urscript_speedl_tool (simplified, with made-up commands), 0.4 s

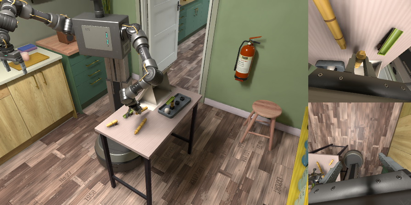R -822 618 1158, 0 100 0, -96 0 28, 110. L -132 1062 1306, 22 86 45, -75 -15 65, 23. Base. Camera 1134, -1 60 80, 100 1 0

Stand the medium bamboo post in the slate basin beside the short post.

right: speedl(in_tool([0.000, 0.000, 0.000, 0.00, 0.00, 0.00]), a=5)
right: rq_move(0)
left: speedl(in_tool([-0.144, -0.046, -0.021, -0.06, 0.38, 0.61]), a=5)
left: rq_move(255)
set_base([0.000, 0.000, 0.000])
